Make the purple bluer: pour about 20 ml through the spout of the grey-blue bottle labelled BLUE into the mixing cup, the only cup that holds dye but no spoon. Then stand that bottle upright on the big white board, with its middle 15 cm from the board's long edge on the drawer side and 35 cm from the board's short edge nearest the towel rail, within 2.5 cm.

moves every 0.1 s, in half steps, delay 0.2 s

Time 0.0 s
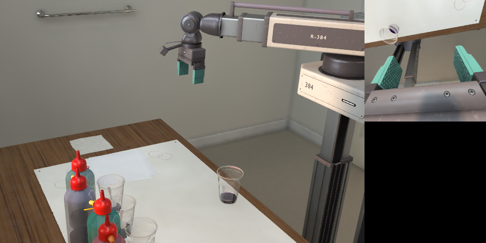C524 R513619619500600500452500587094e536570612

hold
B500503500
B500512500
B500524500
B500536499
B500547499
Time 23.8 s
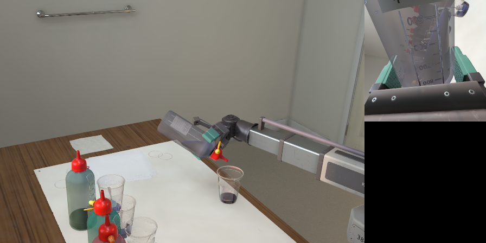C524 R524668585441506419460585535082e571665607

R521488490515498532500
R521490490514500530500
R516492493511500523500
R510494494507500514500
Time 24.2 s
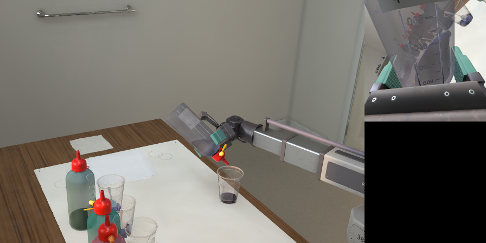C524 R528666583441501419442569543082e575665605

R503496497503500507500
hold
R500500500
hold
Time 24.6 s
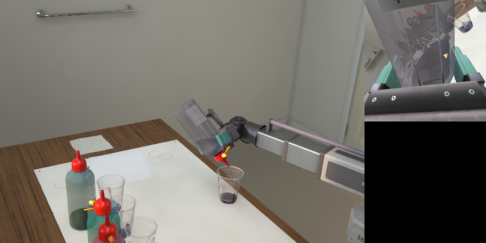C524 R530665582441499419436561546082e576665604

hold
hold
hold
hold
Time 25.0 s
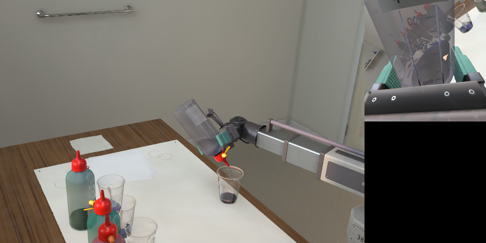C524 R530665582441499419436561546082e577665604

hold
hold
hold
hold
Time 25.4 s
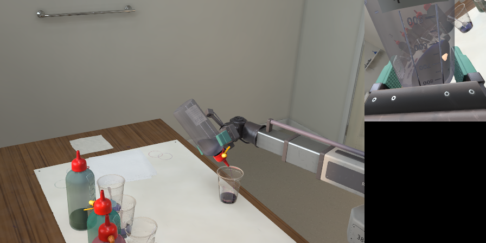C524 R530665582441499419436561546082e576665604

hold
hold
hold
hold
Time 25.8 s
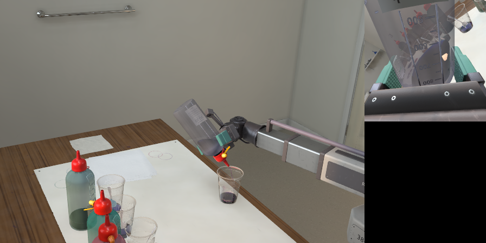C524 R530665582441499419436561546082e576665604

hold
hold
hold
hold
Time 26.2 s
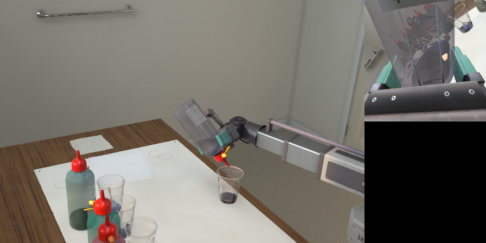C524 R530665582441499419436561546082e576665604

hold
hold
hold
hold
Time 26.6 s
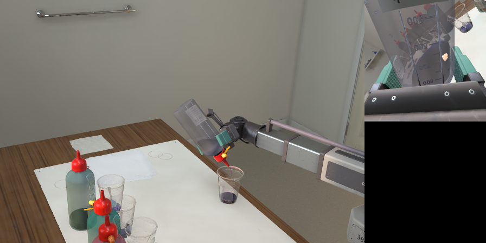C524 R530665582441499419436561546082e576665604

hold
hold
hold
hold
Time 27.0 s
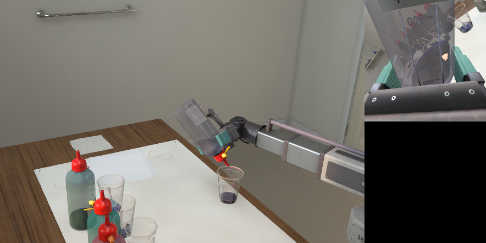C524 R530665582441499419436561546082e576665604

hold
hold
hold
hold
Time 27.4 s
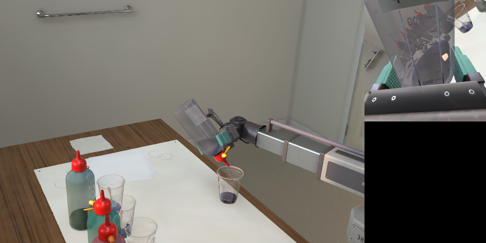C524 R530665582441499419436561546082e576665604

hold
hold
hold
hold
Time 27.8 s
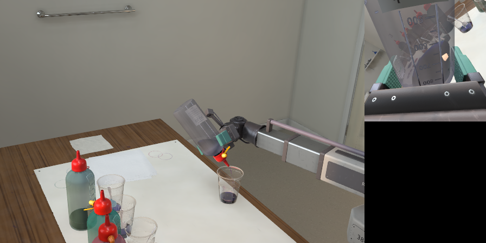C524 R530665582441499419436561546082e576665604

hold
hold
hold
hold
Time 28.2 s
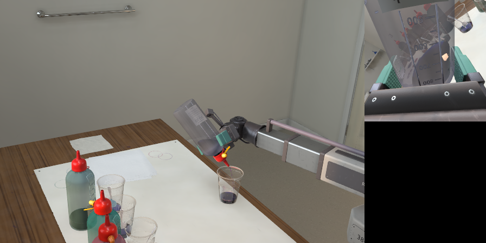C524 R530665582441499419436561546082e576665604

hold
hold
hold
hold
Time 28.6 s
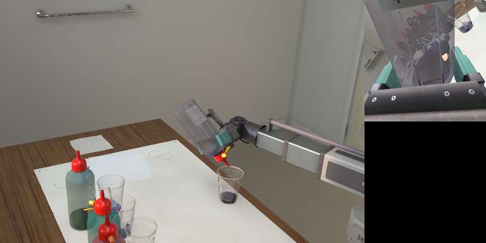C524 R530665582441499419436561546082e576665604

hold
hold
hold
hold
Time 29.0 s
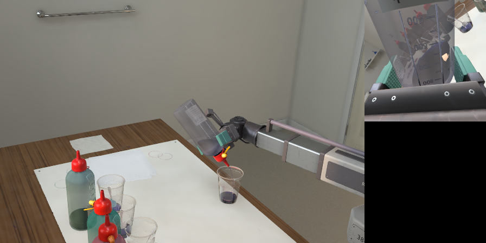C524 R530665582441499419436561546082e576665604

hold
hold
hold
hold
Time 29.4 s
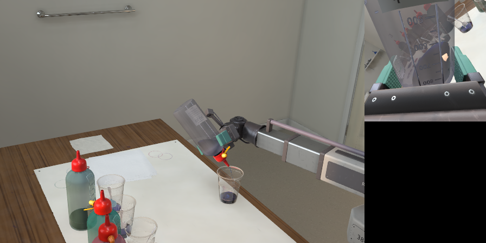C524 R530665582441499419436561546082e576665604

hold
hold
hold
hold
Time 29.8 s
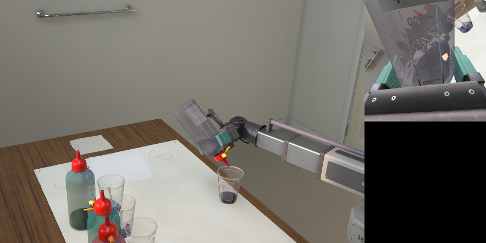C524 R530665582441499419436561546082e576665604

hold
hold
hold
hold
